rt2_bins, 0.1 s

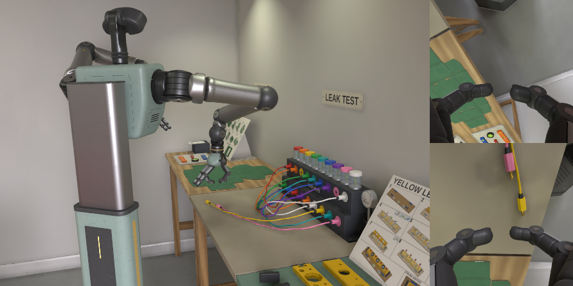R 362 -259 90, -5 4 -100, -70 71 6, 19, tips 0 -20 129, 23 103 129, 0 17 130, -23 100 132. L 433 120 318, 0 0 -100, -10 100 0, 20, tips 0 20 129, 23 -103 129, 0 -18 131, -23 -102 129. Base. Camera -1258 -883 628, 91 35 -20, 35 -94 -4

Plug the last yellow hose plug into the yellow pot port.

0 123 136 122 128 127 134 216 128 128 128 128 128 128 128 128 128 128 128 128 128 128 128 128 128 128 215 128 128 128 128 128 128 128 128 128 128 128 128 128 128 128
